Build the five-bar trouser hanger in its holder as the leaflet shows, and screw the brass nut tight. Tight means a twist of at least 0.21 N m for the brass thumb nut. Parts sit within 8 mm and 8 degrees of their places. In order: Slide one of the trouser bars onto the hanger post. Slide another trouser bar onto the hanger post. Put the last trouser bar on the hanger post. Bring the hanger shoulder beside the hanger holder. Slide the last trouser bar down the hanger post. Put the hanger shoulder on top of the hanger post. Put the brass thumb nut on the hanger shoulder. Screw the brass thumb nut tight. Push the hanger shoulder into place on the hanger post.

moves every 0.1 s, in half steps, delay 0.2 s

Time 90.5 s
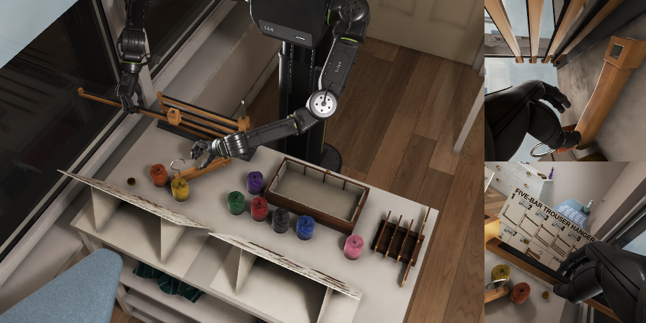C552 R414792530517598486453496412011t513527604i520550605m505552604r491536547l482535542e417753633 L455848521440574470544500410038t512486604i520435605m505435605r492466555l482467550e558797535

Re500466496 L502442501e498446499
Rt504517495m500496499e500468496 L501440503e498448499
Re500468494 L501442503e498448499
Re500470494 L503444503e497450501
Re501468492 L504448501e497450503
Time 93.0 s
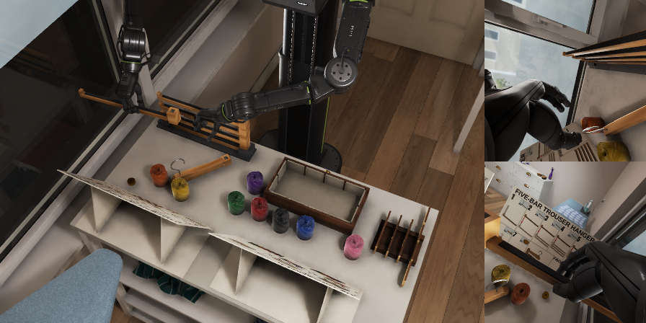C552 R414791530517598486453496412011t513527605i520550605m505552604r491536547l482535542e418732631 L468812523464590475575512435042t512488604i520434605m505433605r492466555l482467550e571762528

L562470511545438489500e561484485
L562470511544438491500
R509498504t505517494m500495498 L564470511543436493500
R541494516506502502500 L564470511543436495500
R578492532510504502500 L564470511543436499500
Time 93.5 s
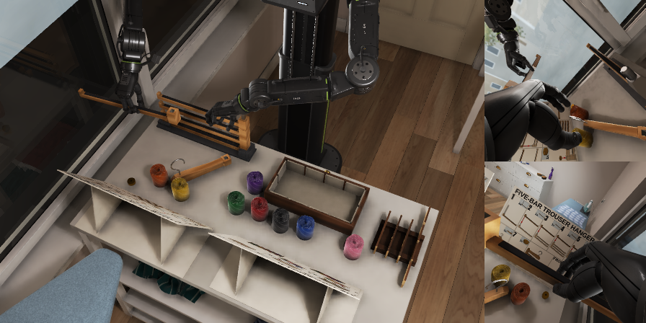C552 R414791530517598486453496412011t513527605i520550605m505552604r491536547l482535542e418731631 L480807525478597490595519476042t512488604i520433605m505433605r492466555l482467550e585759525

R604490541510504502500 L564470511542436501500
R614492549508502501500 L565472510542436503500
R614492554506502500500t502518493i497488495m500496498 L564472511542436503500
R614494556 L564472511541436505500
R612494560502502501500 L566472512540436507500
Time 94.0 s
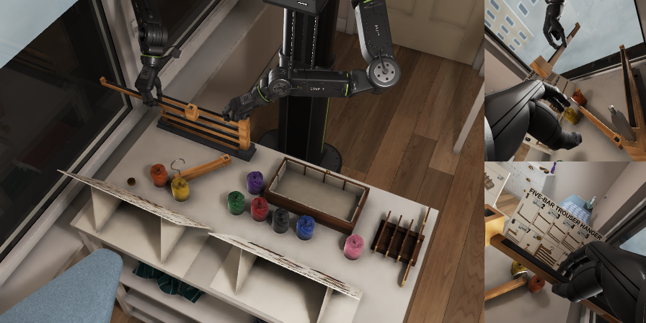C552 R433790538515598491451500413011t514527605i520550605m505551604r491536547l482535542e417731634 L493801528478597510594519528042t512488604i520433605m505433605r492466555l482467550e600764529

R610494561499502502500e500506504 L568472513540436509500
R608492564497502503500e499504504 L567470515539436510500
R606494566497502503500 L568470517540436513500
R597500565495504502500 L570470518539436515500
R586504556495504502500 L566470518537440516500
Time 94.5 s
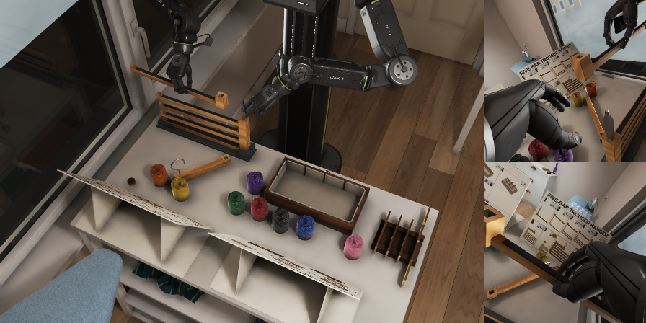C552 R457789552513599490449498414011t514527604i519550605m505551604r491536547l482535542e417733636 L508794531461589525566508575042t512488604i520433605m505433605r492466555l482467550e614768537

R558506539 L546480515527458512500
R531504520499502502500 L524490509
hold
R501500503
L499498502
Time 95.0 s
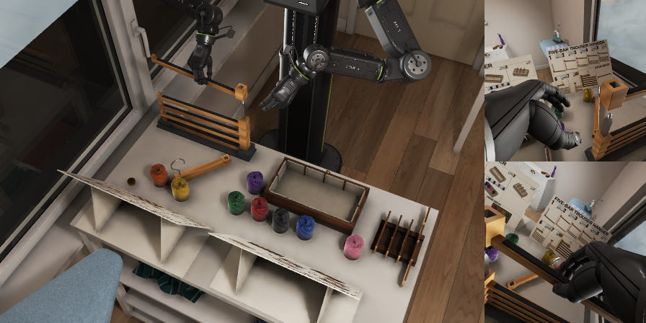C552 R467790558511599487447495415011t514527604i519550605m505551604r491536547l482535542e418736634 L515791533450582527546499589042t512488604i520433605m505433605r492466555l482467550e623769542

hold
hold
hold
R502498505 L500498504
hold
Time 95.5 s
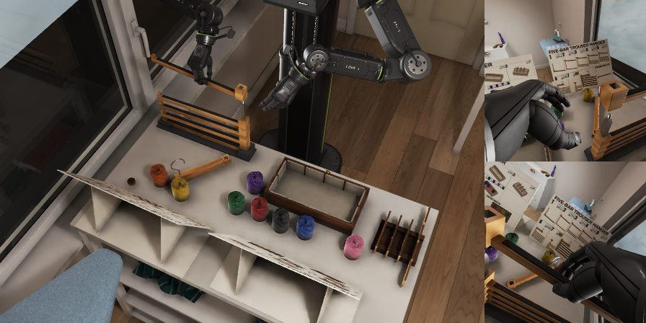C552 R467790558511599488447496415011t514527604i519550605m505551604r491536547l482535542e418736634 L515790533450582527546499589042t512488604i520433605m505433605r492466555l482467550e623769542

Rt502517494i499489496
hold
hold
R501512498500492500500 L485508511
R501524496497486501500 L467518520e463526501
R499530497 L454526525e450536502
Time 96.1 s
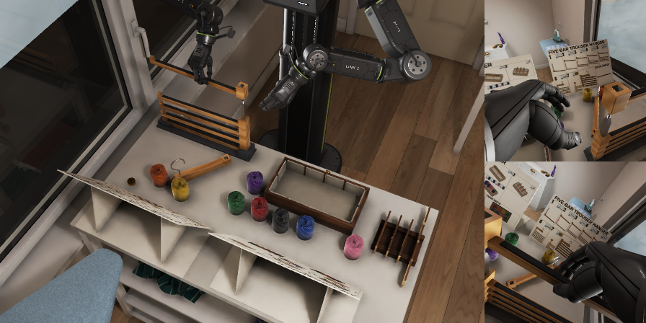C552 R467791558512599488448496414011t513527604i520550605m506551604r491536547l482535542e418737634 L514791533450582527546499589042t512488604i520433605m505433605r492466555l482467550e622770542

R500528500 L450528526e447538505
R499522502500496500500 L451528527e448538508
R501520503500498500500 L455524524e450534509
R504518501 L464516523e457526507
R504518501 L470510518
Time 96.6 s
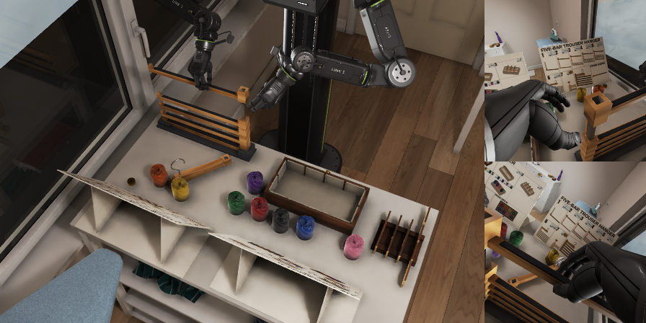C552 R466797557512599488453495412011t513527604i520550605m506552604r491536547l482535542e418739635 L504796538450582527547499589042t512488604i520433605m505433605r492466555l482467550e611777544

R502518501 L475506516
R501518503 L478504513
R501512503 L478502513
L480502514
hold
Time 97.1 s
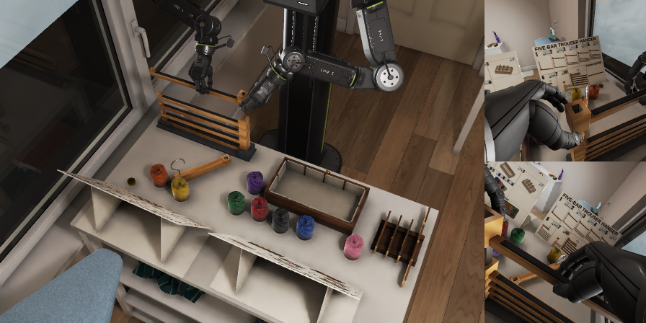C552 R466801557512599488453495412011t513527604i520550605m506552604r491536547l482535542e419741635 L498798541450582527546499589042t512488604i520433605m505433605r492466555l482467550e605781545

L495500507
hold
hold
hold
hold
hold
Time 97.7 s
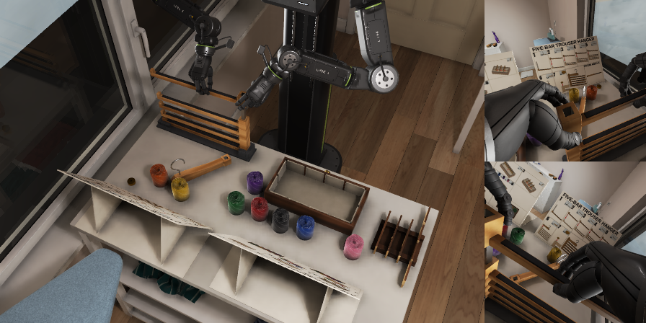C552 R466801557512599488453495412011t513527604i520550605m506551604r491536547l482535542e419741635 L496799543450582527546499589042t512488604i520433605m505433605r492466555l482467550e603782545

R502498501 L503500499
hold
hold
R502498501
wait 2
Lt500495500i500505500m500505500
hold
Lt500495500i500505500m500505500
Lt500496500i500505500m500505500
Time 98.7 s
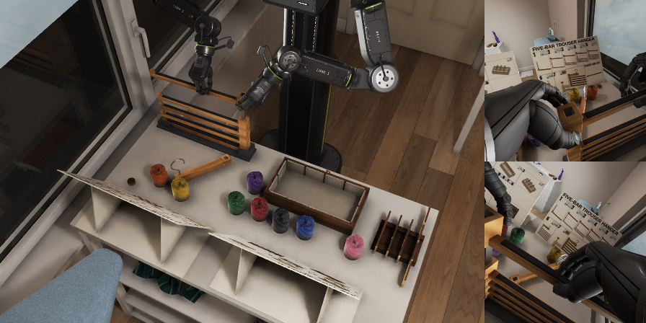C552 R466801557512599488453495412011t513527604i520550605m506552604r491536547l482535542e419741635 L496799542450582527546499589035t512485604i520437605m505437606r492466555l482467550e603782545

Rt503516494 Lt500496500i500505500m500505500
Li500505500m500505500
Lt500496500i500505500m501506500
Lt500501500i500501500m501506500
Lt501497499i500502499m500502499
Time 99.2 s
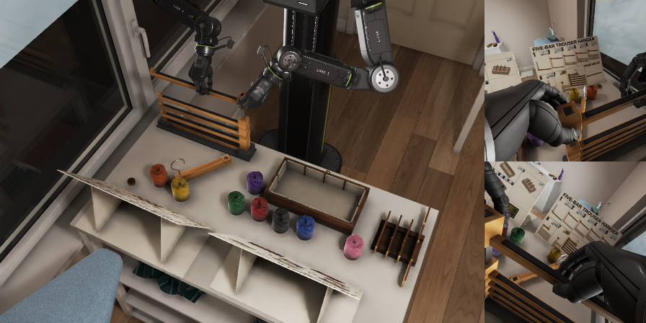C552 R466801557512599488453495412011t513527604i520550605m506551604r491536547l482535542e419741635 L496799542450582527546499589025t512482605i520444606m505444606r492466555l482467550e603782545

Lt501489498i499504499m499503498r500500498l500500499
Lt502482496i499507498m499505497l500500498
Lt501482496i499508498m500507497r500500497
R502502501 L501504503i499509498m500508497l500500498
R502512501 L501512503r500500498l501500498
R502518501 L501518503r500500498
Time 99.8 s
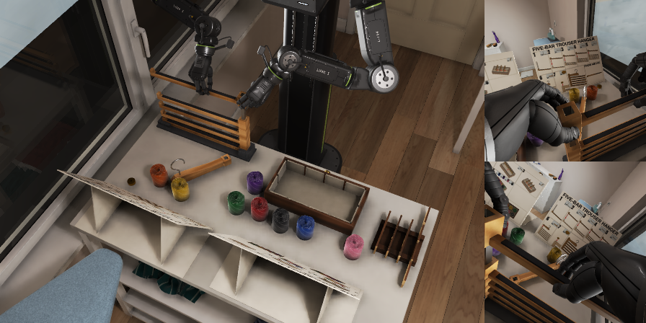C552 R466801557512599488453495412011t514527604i520550605m506551604r491536547l482535542e419741635 L496799542450582527546499589023t512480604i520444605m505444605r492466553l482467548e603782545

R502522501 L502522501r500500498l500500498
R502522501 L502524501
R502524501e503506493 L502524501r500500498l500500498
R504520501 L503520503
L503512503
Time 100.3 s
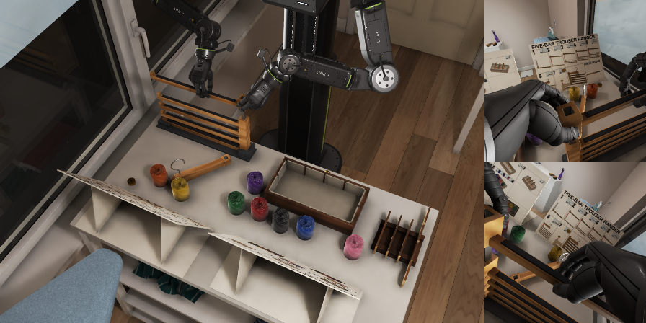C552 R466805557512599488453495412011t513527604i520550605m506551604r491536547l482535542e419743634 L496803542450582527546499589023t512480604i520444606m505444605r492466550l482467545e604783547

Lr500499498l500499499
hold
hold
Rt502512497i499492498m500497499
Rt501504499i500497499m500499499
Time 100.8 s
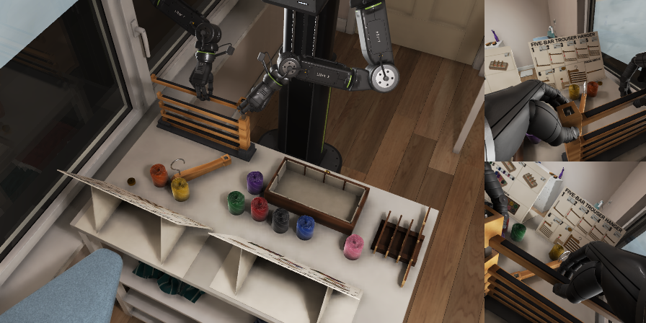C552 R466807557512599488453495412013t513525605i520551605m506552604r491536547l482535542e419743634 L496805542450582527546499589023t512480604i520444606m505444605r492465548l482466543e604783548

Rt500499500i500501500m500501500
Rt500499500
Rt500499500i500502500m500502500
R501500503t500498500i500502500m500503500
Rt500495500i500507500m500506501r500499501l500500501
Rt500491499i500510500m500509501l501498502
Rt500491499m500506501r500500504l500499503
R502498501t500496500m500504501r500499503l501498504
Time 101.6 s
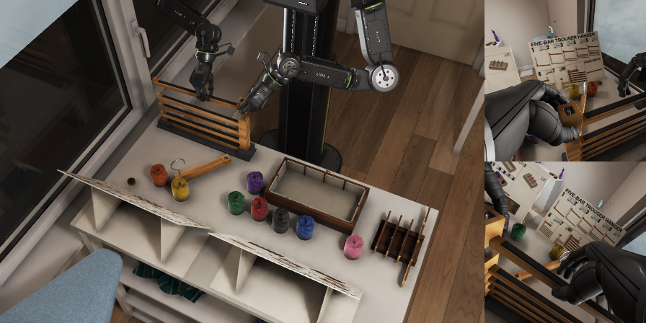C552 R466808557512599488453495412023t513521605i520556605m506557604r491535547l482535543e419743634 L496805542450582527546499589023t512480604i520444606m505444605r492465548l482466543e604783548

Rr500499506l500499505
Rt500501500
R504494501t500501500r500500504 L502502501
R504470501 L502522501
R501446496502498501500r500500501l501500501 L504544501
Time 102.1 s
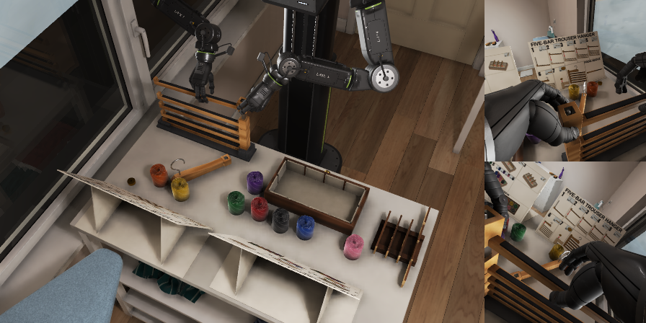C552 R466807557512599488453495412034t513516604i520562605m506562605r492534554l482532549e419743634 L496805542450582527546499589023t512480604i520444606m505444605r492465548l482466543e604783548

R494444472509488499500 L504550501
R486458446517476496500 L504542501e503506508
R483486425522466493500 L502528501
R483506421520462493500e506470440 L502520501
R490510443512472496500
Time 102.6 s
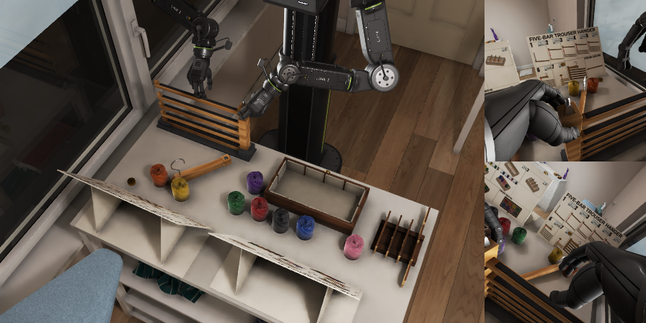C552 R465800552514599495461501408034t513516604i520562605m506562606r492534555l482532550e419737630 L496813543450582527547499588023t512480604i520444606m505444605r492465548l482466543e605785550

hold
hold
R502498501 L503502503
R502500501500500500500
hold
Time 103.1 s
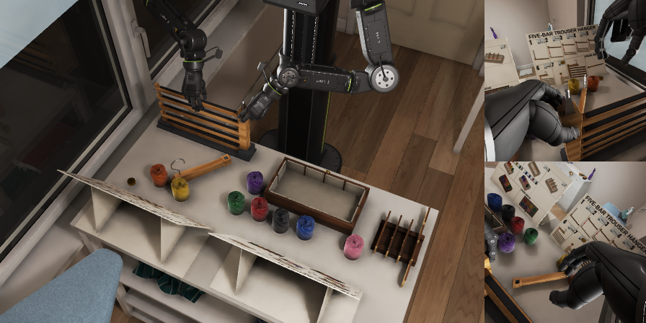C552 R463801543516599505475509403034t513516604i520562605m506562606r492534555l482532550e419735624 L496815542450582527546499589023t512480604i520444606m505444605r492465548l482466543e605785551

hold
hold
L502498501
R501498503
hold
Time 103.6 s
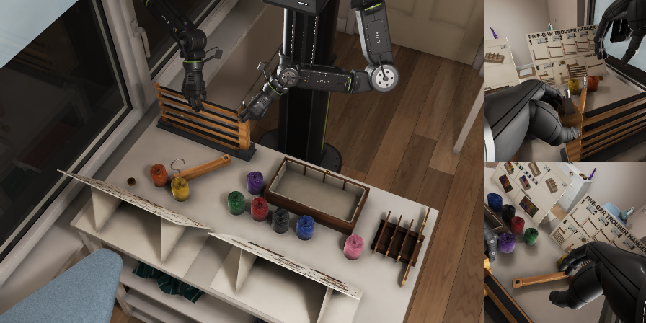C552 R463801543516599505475509403034t513516604i520562605m506562606r492534555l482532550e419735623 L496815542450582527547499589023t512480604i520444606m505444605r492465548l482466543e605785550

hold
R498520476506486500500 Lt502487497i499507498m499506498r500499499l500499500
R493542450511470500500 Lt501496499i500502499m500502499r500499500l500499500
R491564433513460501500 L502500501t500501500i500499500m500499500r500501500l500501500
R492578431510456502500 Lt500501500i500499500r500501500l500501500
R494590436507454503500 Lt500502500i500498500m500498500
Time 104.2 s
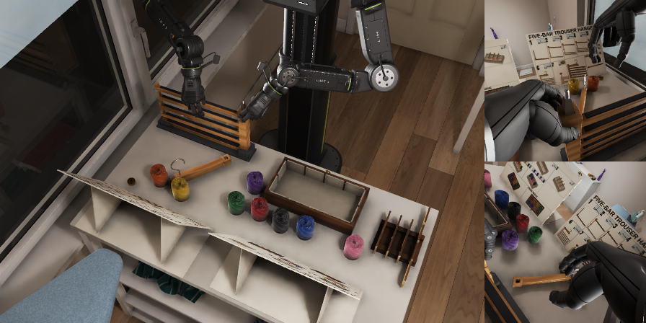C552 R461807537516598512488514402034t513516604i520562605m506562606r492534555l482532550e422736616 L496815542450582527546499589025t512481604i520443605m505443605r492465548l482465543e605785550

R495600445503454503500 L506498502t500502500i500497500m500497500
R496608454498454506500 L522492493t500505500i500493500m500493500r500500501l500500501
R497616463493454506500 L541482483t500507500i500491500m500491500r500500503
R497624473489454507500 L556464476t500505500r500501503l501501504
R496626481486456508500 L561446474t500502500r500501505
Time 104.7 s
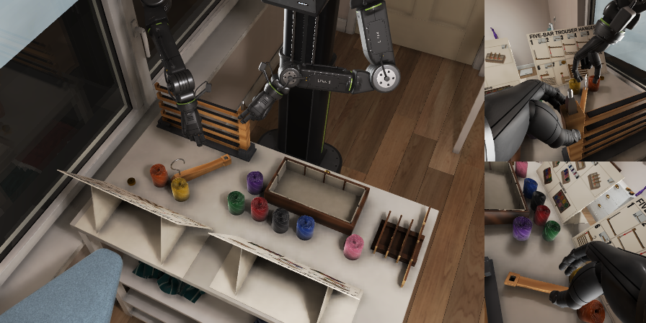C552 R460828525508598520521518404034t513516604i520562605m506562606r492534555l482532550e432746602 L499814541450582527546499589037t512486605i520437606m505436606r492466549l481466544e608784550

R497622492485464507500 L559428475
R497610501487472506500 L554414476r500500503
R498578506490484503500 L552404477r500500503l500500501e546436462
L548406480r500500502l500500501e543434465
L535432487l500500501
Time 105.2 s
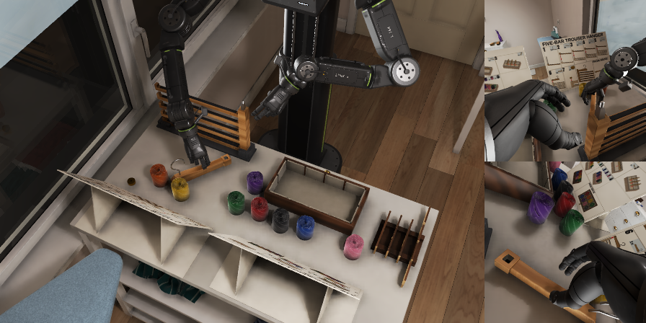C552 R459852522501599513544511411034t513516604i520562605m506562606r492534555l482532550e445765598 L511799535449582527546499589043t512489605i520433606m505433605r492467554l482467547e619774544

Ll500500501
L506486500l500500502
hold
hold
hold
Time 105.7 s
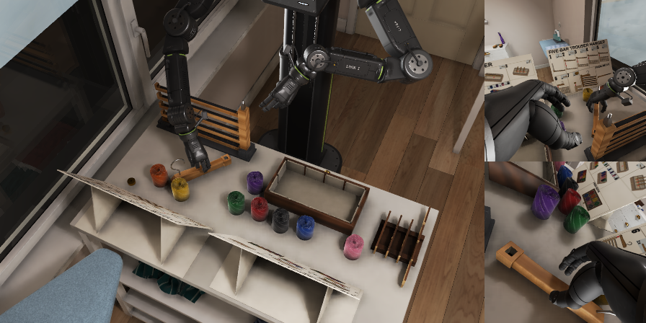C552 R458854523500599512545510411034t513516604i520562605m506562606r492534555l482532550e446766598 L515790533450582527546499589043t512489605i520433606m505433605r492467555l482467550e623767541

hold
hold
R500498504
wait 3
R501512503
R499524502
R499532502
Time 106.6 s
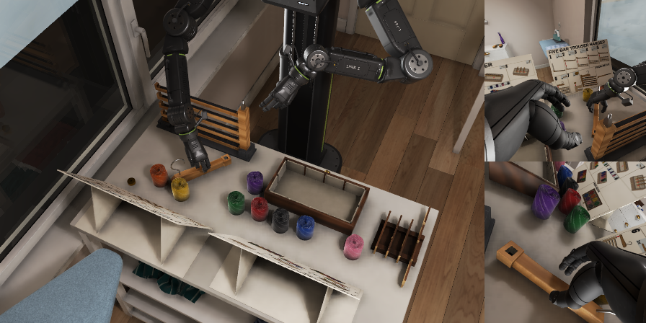C552 R458854523500599512545510411034t513516604i520562605m506562606r492534555l482532550e447767598 L515790533450582527546499589043t512489605i520433606m505433605r492467555l482467550e623767541

R499534502
R501532503
R503530503
hold
R500508504
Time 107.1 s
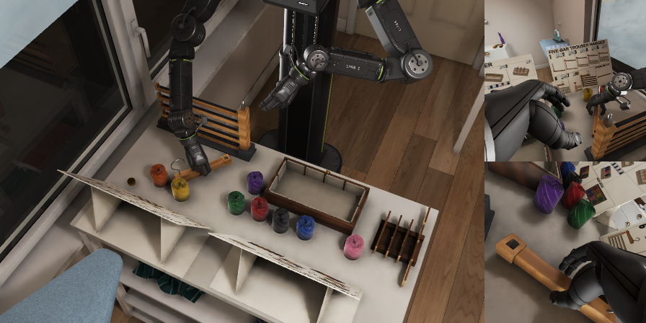C552 R458861523501599512545510411034t513516604i520562605m506562606r492534555l482532550e455772596 L515790533450582527546499589043t512489605i520433606m505433605r492467555l482467550e623767541

hold
hold
hold
Rt500503500i500497500m500497500
R501498503t500505500i500495500m500494500
Ri500495500
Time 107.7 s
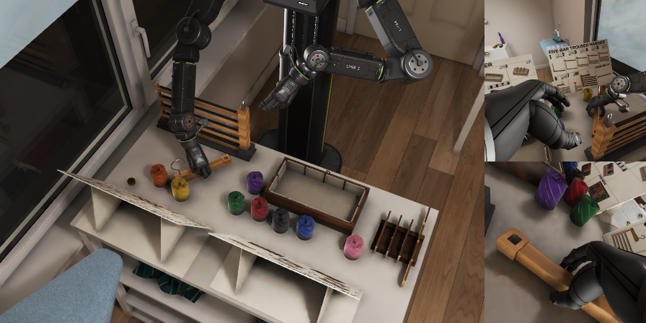C552 R458863523500599512545510411031t513517604i520561605m506561606r492534555l482532550e457772595 L515790533450582527546499589043t512489605i520433606m505433605r492467555l482467550e623767541

Rt500504500i500495500m500494500
Rt500504500i500495500m500494500
Rt500504500i500495500m500496500
Rt499500500i500494500m500500499
Rt500504499i499498499m499496498
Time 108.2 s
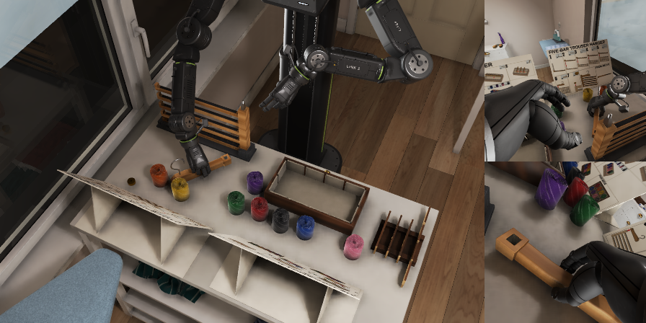C552 R458863522500599512545510411020t513522605i520554606m506554606r492534555l482532550e457772595 L515790533450582527546499589043t512489605i520433606m505433605r492467555l482467550e623767541

Rt501512497i499495498m499493497r500500498l500501499
Rt502521494i498492497m499490497l500500498
R501494503t502522493i498491497m500490496r500500497
R499484502i498490497m500489496l501500498
R499472502r500500498l501501498
R501454503r500500498e446466512
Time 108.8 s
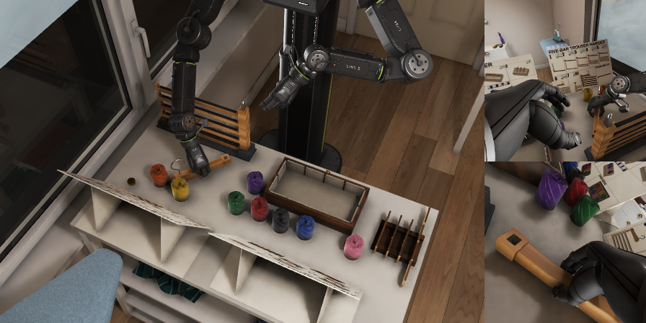C552 R458863522500599512545510411017t513523604i519553605m506553605r492534553l482532548e456772595 L515790533450582527546499589043t512489605i520433606m505433605r492467555l482467550e623767541

R502436505r500500498l500500498
R502422505
R502414507502500501500r500500498l500500498
R506398507506506502500
R511382506511512504500e445408498
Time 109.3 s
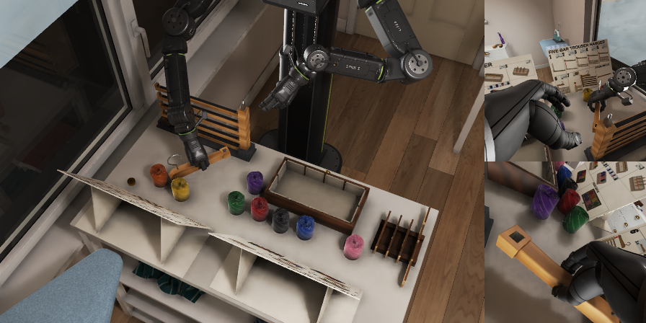C552 R458850522499599511545510411017t513523604i519553605m506553606r492534550l482533545e443762599 L515790533450582527546499589043t512489605i520433606m505433605r492467555l482467550e623767541

R517372506517520506500m499488495r500501498l500501499e456396487
R523372507522528508500e471398480
R527380508524532511500e483406477
R526386510525536512500e495420474
R527394512526538510500e500426478
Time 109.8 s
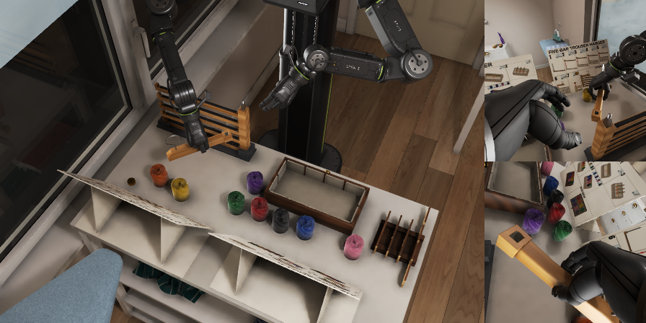C552 R462825524497597523531523408017t513523605i519553605m506553606r492535548l482534544e434742597 L515791533450582527546499589043t512489605i520433606m505433605r492467555l482467550e623767541

R529398515524540509500e504432478
R529404520522540508500e508436479
R531406525521542508500
R532408534515542506500
R533412542509544504500
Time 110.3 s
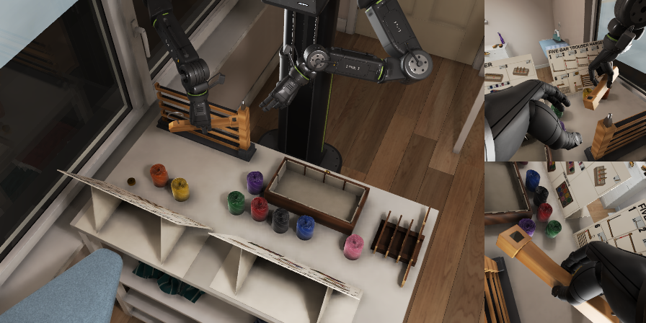C552 R467804527500592539502539408017t513523604i519553605m506553606r492535548l482534543e433727594 L515790533450582527546499589043t512489605i520433606m505433605r492467555l482467550e623767541

R529420554499542504500
R525432563488540504500
R521448570478536507500e472464545
R518464571470532506500e470474551
R514478571466528506500e472488551
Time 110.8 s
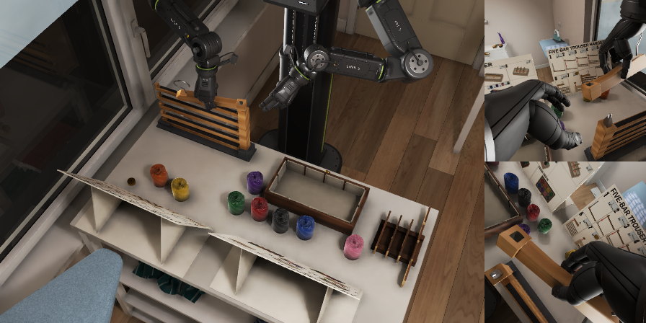C552 R474789539509594532471533410017t513523604i519553605m506553606r492535548l482534543e429718600 L515791533450582527546499589043t512489605i520433606m505433605r492467555l482467550e623767542

R511490568463524507500e473502548
R507506567463520507500e474520546
R507516560463516507500e480530535
R505516543473512505500
hold
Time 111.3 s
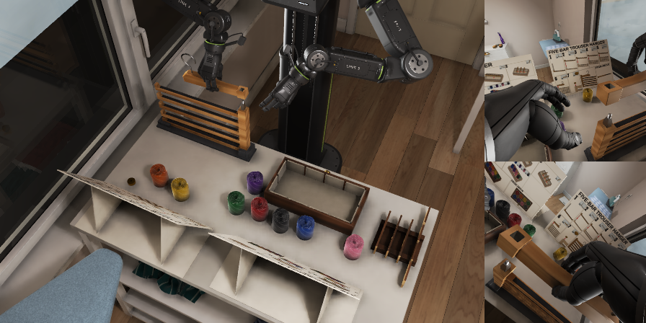C552 R475788551507600507456509411017t513523605i519553605m506553606r492535548l482534543e423719611 L515790533450582527546499589043t512489605i520433606m505433605r492467555l482467550e623767541

R502502507496502500500
Rt500521493i500491497m499488494r500501499l500501499
hold
hold
R503510499512496509500e516486470 L486512510503500510500
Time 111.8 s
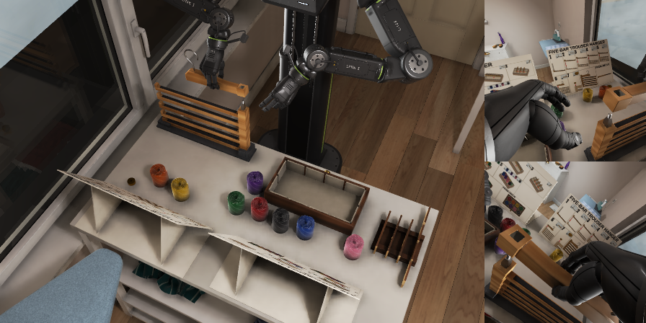C552 R476790553506600500454503411017t512523605i521553605m506553606r492536547l482535543e423721612 L515791533450582527546499589043t512489605i520433606m505433605r492467555l482467550e623767541

R504522495519494518500e530476443 L470526517508500518500
R502528494517494517500e532476444 L457538522512500524500
R502524494510498512500e518490464 L455540524514500526500
R500520500e509502482 L455538524514500526500
R501518503t503521493m498487494 L457534524510500523500
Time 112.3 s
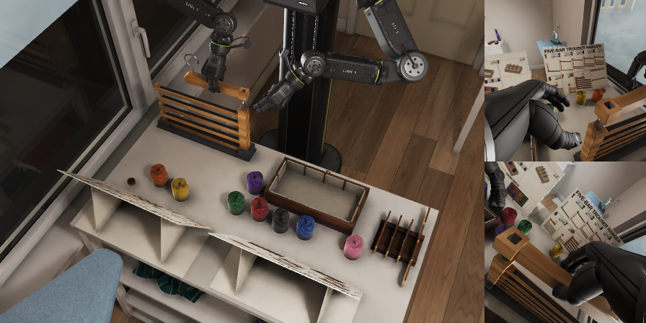C552 R476794552498600509456508411017t512523604i521553605m506553606r492536547l482535543e427718604 L509796536441574532547499588043t512489605i520433606m505433605r492467555l482467550e621773545

R500518504 L461524524509498516500
R500520504 L466516521505498510500
R499520502 L472508517
R500518500 L475504514
L478502513
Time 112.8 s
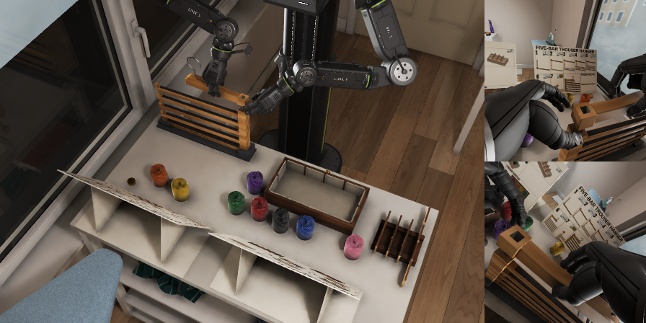C552 R476798552497599510455508411017t513523605i521553605m504552606r492536547l482535543e427720602 L500800540433565536546499589043t512489605i520433606m505433605r492467555l482467550e616780550

R503504503 L478502513
L485502511
hold
R501498503
hold
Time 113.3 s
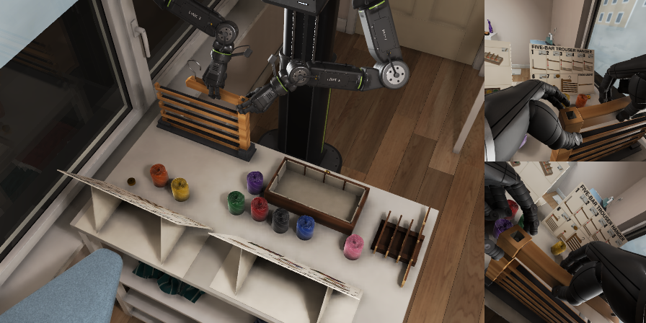C552 R476800552497599510456508411017t513523605i521553605m504552606r492536547l482535543e427721602 L496801542432564536546499589043t512489605i520433606m505433605r492467555l482467550e612783552

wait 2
Lt500497500i500503500m500503500
Lt500495500i500505500m500505500
Li500505500m500505500
Rt501521493 Lt500495500i500506500m500505500
Lt500496500i500506500m500505500
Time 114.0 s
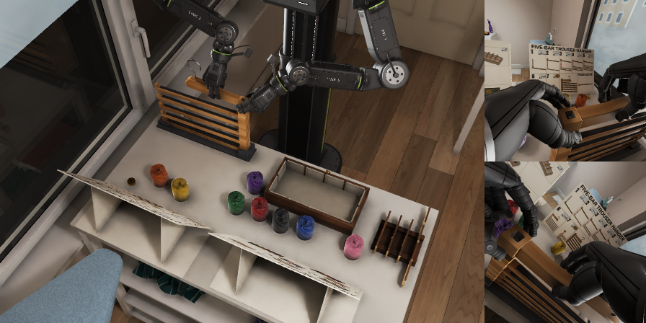C552 R476800552497599510455508411017t513523605i521553605m504552606r492536547l482535543e427721602 L496801542432564536546499589035t512485605i520437606m505437605r492467555l482467550e612783552

Lt500496500i500506500m500505500
Lt500496500i500506500m500505500
Lt500498500i500506500m500506500
Lt501500500i500501500m500506500
Lt501491498i499504498m500503498
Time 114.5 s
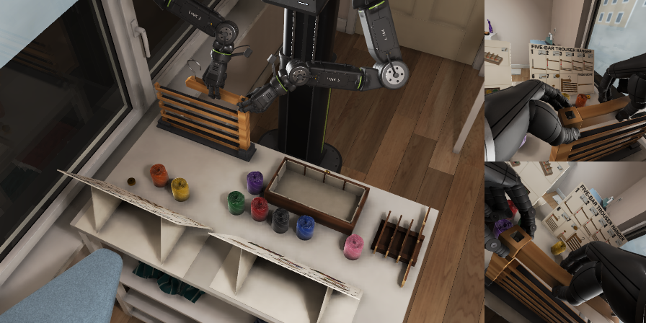C552 R476800552497599510455508411017t513523605i521553605m504552606r492536547l482535543e427721602 L496801542432564536546499589025t512482605i520444606m505444606r492467555l482467550e612783552

Lt501482495i499507497m500505497r500500498l500500498
Lt502475493i498511497m499508496l501500498
R501500503 Lt502477493r500500497
R501506503 L502506501i498512497l501500498
R501514503 L502516501m500510496r500500498
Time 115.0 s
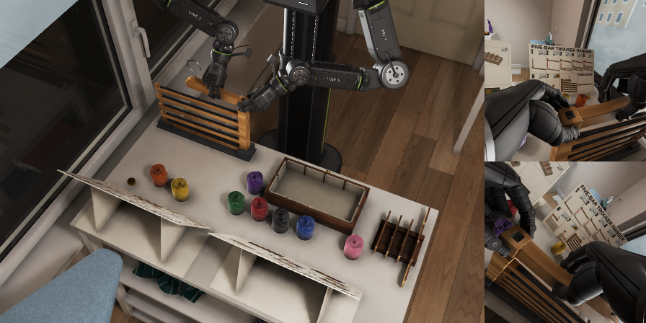C552 R476800552497599510455508411017t513523605i521553605m504552606r492536547l482535543e427721602 L496801542432564536546499589023t512480604i520444606m505444605r492467553l483467548e612783552

R499520502 L502522501t502479494r500500498l500500498
R499522502 L501522503
R501516503 L501516503r500500498l500500498
hold
Lr499500498l500500498
